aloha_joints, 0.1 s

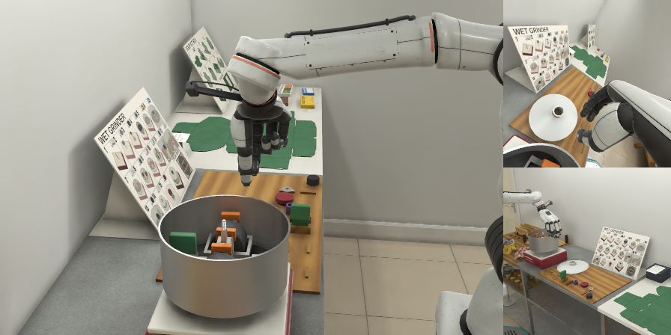R joints -10 5 95 -66 95 66, 592 -45 1045, 3 0 -100, 21 -98 0, 28, tips 21 42 177, 33 91 178, 9 91 178, -14 57 94, -31 56 85. Torso joints 398. Base. Camera 264 991 1541, 27 -87 -41, -95 -30 1
[-0.166, 0.089, 1.654, -1.160, 1.657, 1.161, 0.21, 0.021, 0.042, 0.177, 0.033, 0.091, 0.178, 0.009, 0.091, 0.178, -0.014, 0.057, 0.094, -0.031, 0.056, 0.085, 0.398, 0.000, 0.000, 0.000]

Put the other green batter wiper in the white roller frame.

[-0.072, 0.061, 1.725, -1.139, 1.574, 1.138, 0.21, 0.021, 0.041, 0.177, 0.033, 0.091, 0.178, 0.009, 0.091, 0.178, -0.014, 0.057, 0.094, -0.030, 0.056, 0.084, 0.398, 0.000, 0.000, 0.000]
